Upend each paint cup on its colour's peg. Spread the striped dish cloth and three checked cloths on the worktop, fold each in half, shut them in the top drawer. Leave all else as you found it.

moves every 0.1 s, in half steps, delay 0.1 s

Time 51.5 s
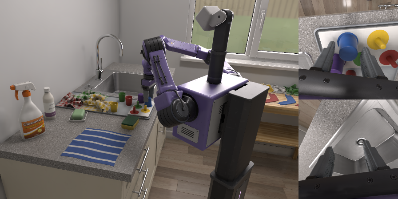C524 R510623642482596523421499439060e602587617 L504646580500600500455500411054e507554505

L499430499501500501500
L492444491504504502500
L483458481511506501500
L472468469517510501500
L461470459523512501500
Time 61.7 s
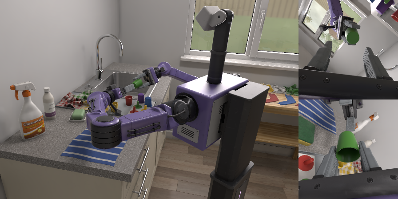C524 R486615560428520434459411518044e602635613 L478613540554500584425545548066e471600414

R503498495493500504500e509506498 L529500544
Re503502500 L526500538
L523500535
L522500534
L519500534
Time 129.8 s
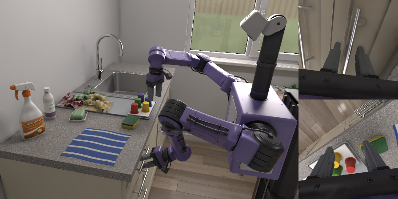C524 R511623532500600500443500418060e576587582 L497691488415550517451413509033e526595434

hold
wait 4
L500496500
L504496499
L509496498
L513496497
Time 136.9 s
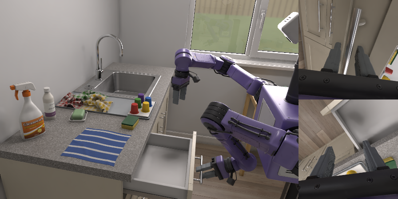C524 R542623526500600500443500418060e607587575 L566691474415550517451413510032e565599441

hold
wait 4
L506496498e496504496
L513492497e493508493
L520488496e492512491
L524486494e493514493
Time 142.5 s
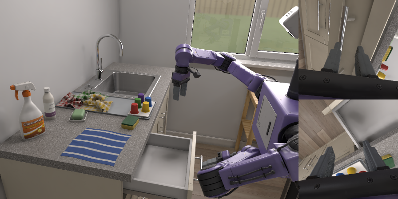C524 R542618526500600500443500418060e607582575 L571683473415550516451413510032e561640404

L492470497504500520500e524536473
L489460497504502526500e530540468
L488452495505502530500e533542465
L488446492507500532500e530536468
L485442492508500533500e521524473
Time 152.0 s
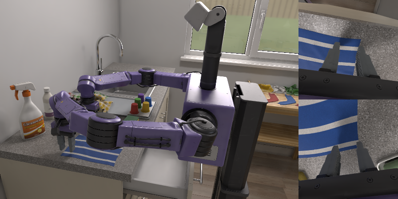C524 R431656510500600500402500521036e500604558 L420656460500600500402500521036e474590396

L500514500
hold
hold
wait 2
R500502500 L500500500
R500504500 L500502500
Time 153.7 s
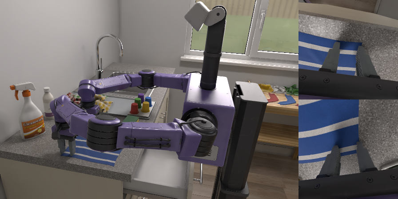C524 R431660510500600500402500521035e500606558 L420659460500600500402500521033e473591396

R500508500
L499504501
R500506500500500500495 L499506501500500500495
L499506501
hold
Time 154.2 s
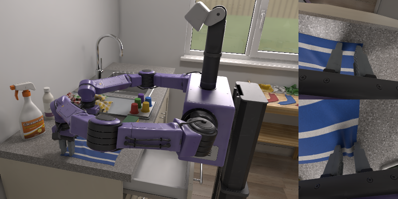C524 R431660510500600500402500521026e500606558 L420660460500600500402500521027e473592396

L500504500
hold
R499508501 L499506499
hold
hold
R499506501
hold
R499508501 L500508500
hold
L500506500
hold
R499506501
hold
R499508501
hold
hold
R499506501
L497508500
R499508501
hold
L500506500
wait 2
L499508499
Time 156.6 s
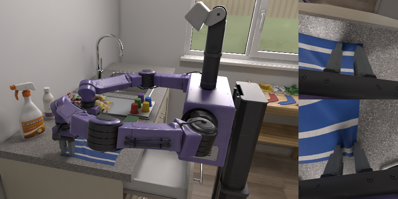C524 R432660510499600500402499521026e500606558 L420660460500600500402499521027e473592396

hold
hold
R499506501 L497506500
hold
R499508501
L500508500
hold
L499506499
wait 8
R499506501
L499508501
R499508501
hold
L499506499
hold
hold
R499508501500500500495 L499506499500500500494
hold
hold
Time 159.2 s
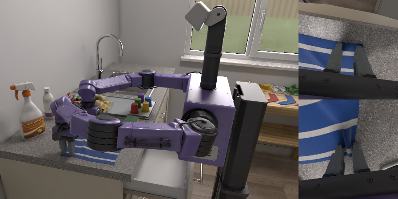C524 R432660510499600500402499521021e500606558 L420660460500600500402499521021e473592396

hold
R499508501499500499495 L499508501499500499495
hold
L499506501
hold
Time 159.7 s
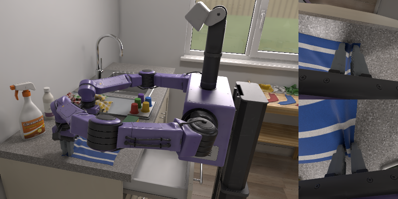C524 R432660510500600500402500521016e500606558 L420660460500600500402500521016e473592396

R499508501500500500495 L497506500500500500496
hold
hold
hold
R499508501501500499494 L499506499500500500494
R499508501501500499494 L499508499500500500494
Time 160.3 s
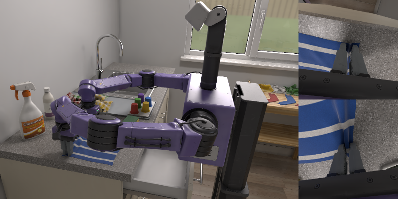C524 R432660510500600500402500521011e500606558 L420660460500600500402500521012e473592396

L499506499500500500495
hold
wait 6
R500502500500500503500 L500502500500500500500
R503496500501500504500 L503496500500500503500
R506490500501500507500 L506490498501500504500
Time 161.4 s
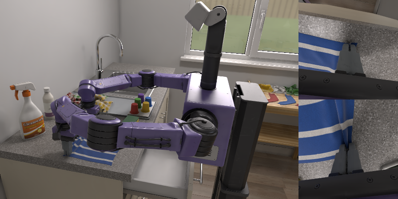C524 R432660510500600500402500521007e500606558 L420660460499600500402499521002e473592396

R509482498501500507500 L509484498501500507500
R511478498502500509500 L513478497502500509500
R513476497502500509500 L516476497504500510500
R516476497502498509500 L516474497504500510500
R519474497501500510500 L517474495504500510500
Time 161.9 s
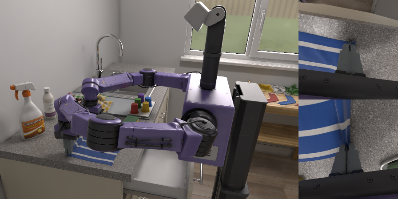C524 R433657510494600501402494521006e502605562 L422657459494600501402494521002e475589392

R523474496502500511500 L520474496501500510500
R524474494502500511500 L524474494502500511500
R527474495502500511500 L530474495502500511500
R530476495502500511500 L532474493502500511500
R533476492502500511500 L533478492502500511500e518490466
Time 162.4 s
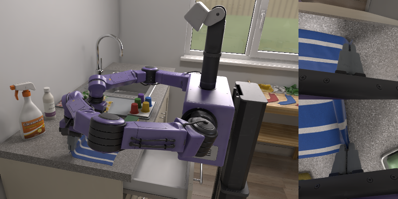C524 R438652509486599503403486521006e504603567 L427652458486599503403486521002e477585386

R536478492503500513500 L536478492502500511500e519492464
R537480491503500513500 L537480491502500514500e519494464
R540484491503500513500 L542482490502500514500
R542486490503500513500 L543486488502500514500
R542490490503500513500 L542490490503498513500
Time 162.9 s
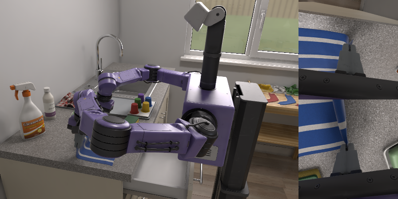C524 R445647507477597505405476521003e507602572 L434647457477597505405477521002e481583378

R529492493 L530494495
R516496497 L516498497501500504500
hold
hold
hold
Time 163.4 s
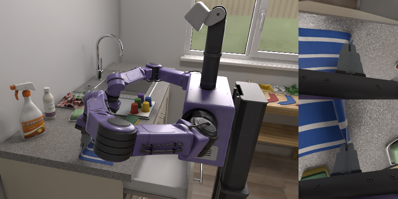C524 R450646506471596506407470520003e509601574 L439646455471596506407471520002e484582374

hold
hold
R516500497501500504500 L516498497501500504500
R529500493501500510500 L530500495502500509500
R540502491502500514500 L540500491503500513500
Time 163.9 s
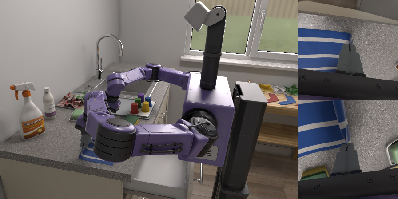C524 R451646506471595506407470520003e509601574 L440646455471596506407470520002e485582374

R545502490502500514500e509508513 L545502490502500514500
R543506491503500513500 L543506491502500514500
R540510491503500513500 L540510491502500514500
R536514492503500513500 L536514492503500513500
R535516491503500513500 L536516492502500511500
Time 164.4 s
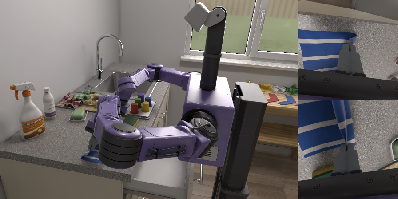C524 R459647504462592508410461519003e511602577 L448647453462592508410461520002e488582368

R533518492502500511500 L533518492502500511500
R529518493502500511500 L532518493502500511500
R526520496502500511500 L526520493502500511500e505518485
R523520496502500511500 L524522494502500511500
R520522496502500511500 L520522496502500511500
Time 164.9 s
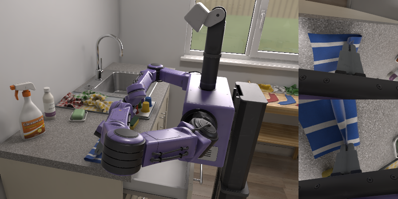C524 R465650502454588510414453519003e512603578 L455650452454588510414453519002e490584365

R517522495502500509500 L519522497502500511500
R516520497502500509500 L516520497502500509500
R513518497502500509500 L513518497502500509500
R511518498502500509500e499512499 L511516498501500507500
R509516498 L509514498501500507500
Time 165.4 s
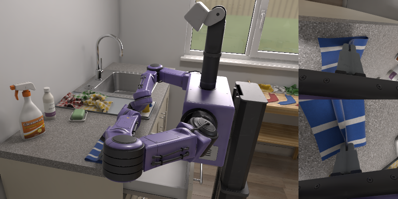C524 R469655501448584511417446518003e511604578 L458655451448585511417447518002e491587363

R504510499501500504500 L506510500501500504500
R503504500 L503506500
hold
hold
R500500500
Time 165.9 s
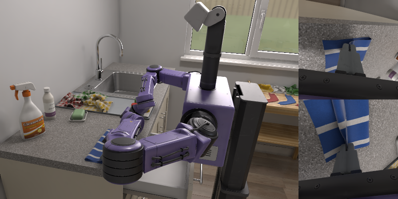C524 R470657501445583512419444517003e511605577 L460657451445583512419444517002e491589363

hold
R500500500500500500513 L500500500500500500514
L500498500
R500498500 L500496500
R500496500
R500492500500500500514 L500494500500500500514
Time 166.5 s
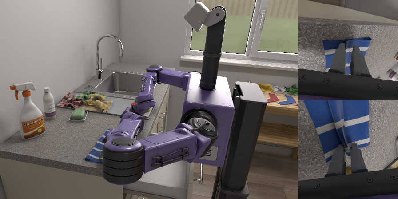C524 R470657501445583512419444517016e511605577 L460657451445583512419444517016e491588363

R500490500 L500490500
R500486500 L500486500
R500484500 L500484500
R499480501499500499500 L500482500499500499500
R499478501499500493500 L497478500498500494500
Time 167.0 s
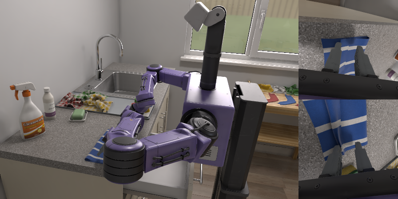C524 R470655501445583512419444517030e511604578 L460655451446583512419444517030e491588363

R496476501497500487500 L496474501497500487500
R493472501497500481500 L493472501495500483500
R491470502494500478500 L491470502497500479500
R491468502494500476500 L491470502496500477500
R491470502494500476500 L491470502496500477500
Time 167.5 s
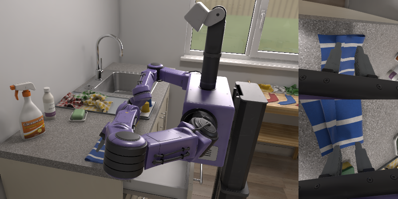C524 R469649501453587510414452518030e511602578 L459650451453588510414452519030e492584363

R491472502496500477500 L491472502494500476500
R493476501496500477500 L491474502494500478500
R494478500496500480500 L494478502496500480500
R494484500495500486500 L496484501498500486500
R497490500
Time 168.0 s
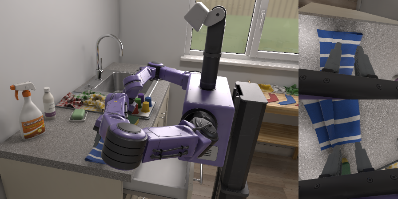C524 R467644502468594507408467520030e511600577 L457644451468594507408467520030e491580366

hold
hold
hold
R494506502499500493510 L494504502499500493510
R488512505498500486500 L488512505498500486500e483506517
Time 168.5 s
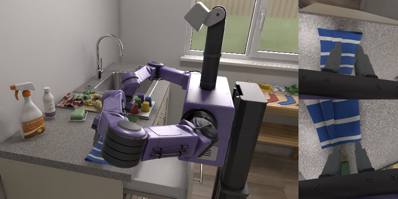C524 R467643502471596506407470520030e511599577 L457643451471595506407470520030e491579367

R480520507497500479500 L480518507494500478500e474508528
R473526508496500474500 L471524510495500473500
R470530508495500470500 L467528511493500471500
R470530508495500470500 L467530511495500470500
R473530508495500473500 L473530508495500473500
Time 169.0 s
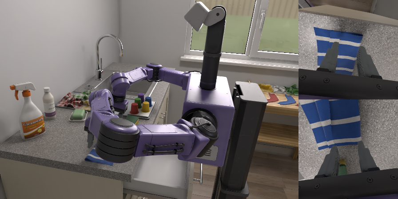C524 R462647503487599503403487521040e509601575 L452647453487599503403487521040e486580372

R480528507496500477500 L478530506496500477500
R487526506 L487526503497500484500
R494526502e496522493 L494524502
R499524501e499524496 L499524501
R500524500e500520497 L500524500
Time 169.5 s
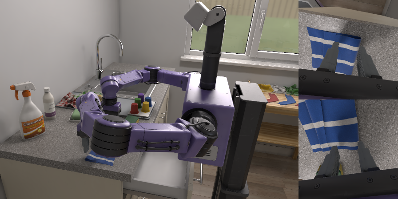C524 R459653504500600501402500521040e507604572 L448653454501600500402501521040e482582379

R501524499 L500524500e497512500
R501524499 L500524500e497516500
R500520500 L500520500
R499514501 L500514500
L500508500
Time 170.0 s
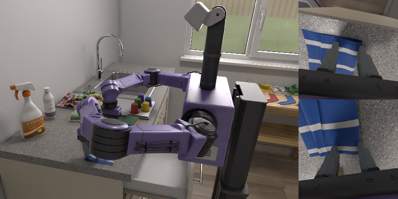C524 R459658504500600501402500521040e508608572 L448658454501600500402501521040e481585379

hold
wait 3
R501502499 L500502500
R501504499
R500508500 L500504500
R500508500
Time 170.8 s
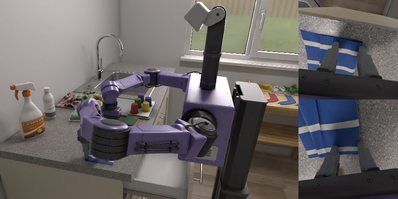C524 R459659504500600501402500521040e508609572 L448659454500600500402500521040e480585379

R500508500 L500504500
R500508500
R500508500
R500508500499500499494 L501504499500500500494
R503510500
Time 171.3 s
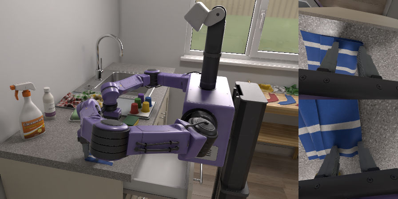C524 R459660504500600501402499521040e508609572 L448659454500600500402500521040e480586379

R504508499500500500494 L504504499500500500495
R506506500 L504502499
R507506499500500500494 L504502499500500500493
R507506499 L504504499
R507506499500500500495 L507504499500500500495
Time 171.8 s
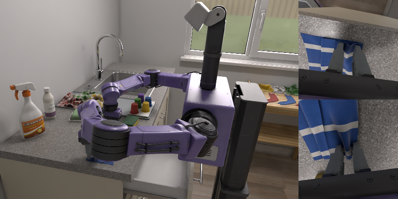C524 R460660504500600501402500521022e508609573 L449660454500600500402500521022e481586379

R507506499
R507506499500500500494 L507502499500500500494
R507506499 L507504499
R507506499499500499494 L507504499500500500494
R510506499500500497494 L507504499500498500494
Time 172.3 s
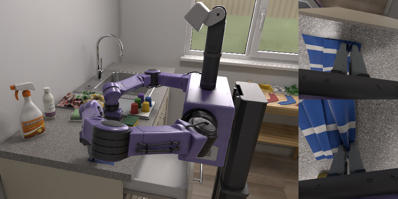C524 R461660504499600500402499521011e508609573 L450660453500600500402500521011e481586378

L507504499
R507506499
R504506499500500500500
hold
hold
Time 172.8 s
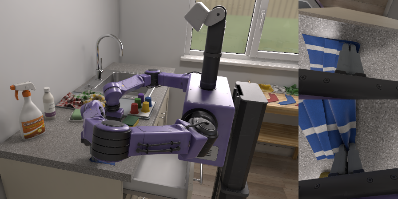C524 R462660504500600501402500521008e508609573 L451660453500600500402500520003e481585378

hold
L500502500500500500517
L500502500499502499500
L497502500
L496500501500502497517
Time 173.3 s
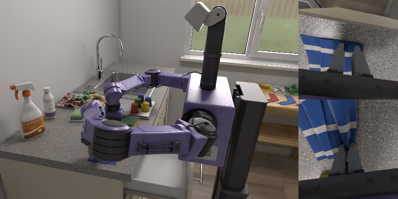C524 R462660504500600500402499521008e508610573 L451660453500600499402500521020e481585378

L493496501
L490492504
L487490503
L487488503500500500510
L489490502
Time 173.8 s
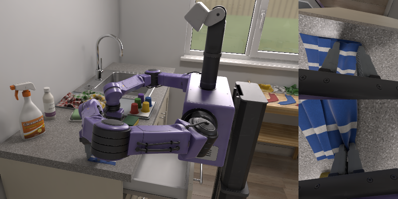C524 R462660504500600500402500521008e508610573 L450659454501600500402501521047e481585378

L491490502500500497500
L493490501499500496500
L493490501499500493500
L496492501
L496494501499500496500
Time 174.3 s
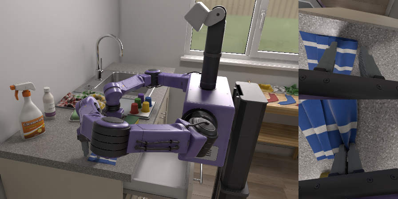C524 R462660504500600500402500521008e508610573 L448657454504600499402504521047e480584380

hold
hold
hold
L500504500
L501508499
L503512497501500501500
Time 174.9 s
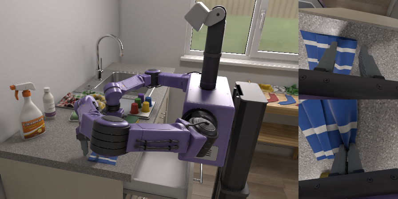C524 R462660504500600500402500521008e508610573 L448656454505600499402505521047e480584381

L503516497
L501514499501500504500
L503512500
L501508501
hold
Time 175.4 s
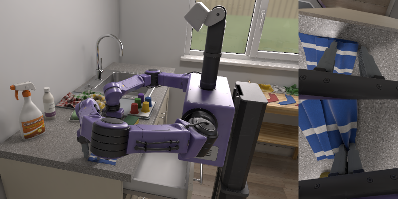C524 R462660504500600500402500521008e508610573 L448659454503600499402503521047e480585380

L500502500
hold
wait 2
L500504500
L500506500
L500508500
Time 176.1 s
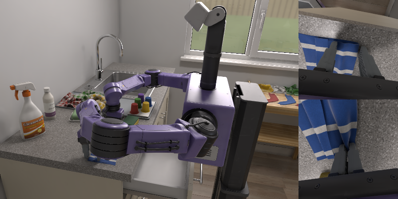C524 R462660504500600500402500521008e508610573 L449660454503600499402503521047e480585380

hold
L500506500
L500506500
hold
L500506500500500500494
L501506499
L504506499500500500493
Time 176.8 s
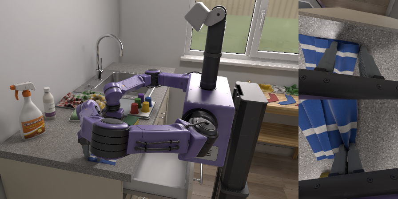C524 R462660504500600500402499521008e508610573 L449660454503600499402503521041e480585380

L506506498
L506506498500500500495
L509506498
L506506498501500501494
L507506499
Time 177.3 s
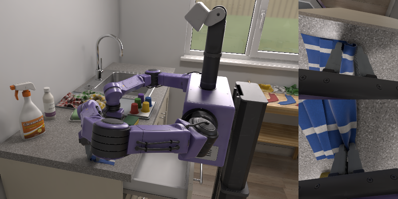C524 R462660504500600500402500521008e508610573 L450660454503600499402503522028e480585379

L506506498500498500495
L509506498
L509506498500500500494
L509506498
L509508498500500500494
